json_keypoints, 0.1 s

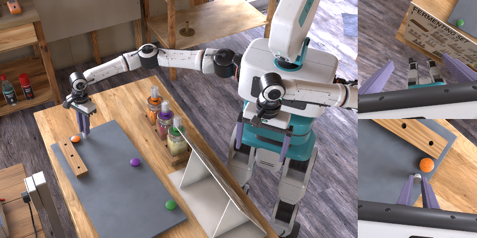R 341 -762 55, 9 -2 -100, -22 -98 0, 21. L 440 18 375, 0 0 -100, 0 -100 0, 128. Base. Camera 1362 165 1374, -66 -30 -69, -41 91 -1
{"right": {"points": [330.3, -759.8, 174.6, 345.2, -742.3, 55.0, 336.4, -782.1, 55.1]}, "left": {"points": [440.1, 17.8, 494.9, 440.3, -56.3, 375.0, 440.1, 91.7, 374.9]}, "base": [0.0, 0.0, 0.000]}

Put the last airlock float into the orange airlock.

{"right": {"points": [330.3, -759.8, 177.6, 343.0, -752.2, 58.0, 338.6, -772.1, 58.1]}, "left": {"points": [440.1, 17.7, 494.7, 440.3, -56.3, 374.7, 440.1, 91.7, 374.6]}}
